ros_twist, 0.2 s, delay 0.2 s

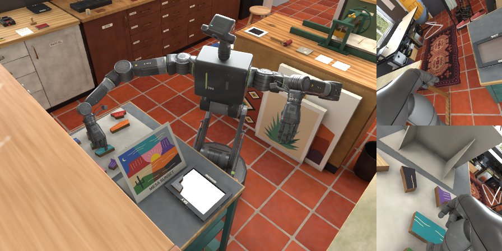R 502 -516 784, 0 0 -100, 53 85 0, 34, tips 15 13 124, 15 80 125, 6 43 74, -10 40 66, -21 40 59. L 330 363 1042, 0 0 -100, -100 0 0, 96, tips 15 12 123, 21 -106 124, 4 -106 125, -13 -107 122, -28 -104 102. Base. Camera 1330 267 1913, -69 -24 -68, -34 94 1

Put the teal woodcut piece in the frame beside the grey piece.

right_twist: {linear: {x: 0.001, y: -0.002, z: -0.044}, angular: {x: 0.00, y: 0.00, z: 0.00}}
right_gripper: {position: 0.034}
right_thumb: {thumb_x: 0.000, thumb_y: 0.000, thumb_z: 0.000}
right_index: {index_x: 0.000, index_y: 0.000, index_z: 0.000}
right_middle: {middle_x: 0.000, middle_y: 0.000, middle_z: 0.000}
right_ring: {ring_x: 0.000, ring_y: 0.000, ring_z: 0.000}
right_little: {little_x: 0.000, little_y: 0.000, little_z: 0.000}
left_twist: {linear: {x: 0.000, y: 0.000, z: 0.000}, angular: {x: 0.00, y: 0.00, z: 0.00}}
left_gripper: {position: 0.096}
left_thumb: {thumb_x: 0.000, thumb_y: 0.000, thumb_z: 0.000}
left_index: {index_x: 0.000, index_y: 0.000, index_z: 0.000}
left_middle: {middle_x: 0.000, middle_y: 0.000, middle_z: 0.000}
left_ring: {ring_x: 0.000, ring_y: 0.000, ring_z: 0.000}
left_little: {little_x: 0.000, little_y: 0.000, little_z: 0.000}
cmd_vel: {linear: {x: 0.000, y: 0.000}, angular: {z: 0.00}}
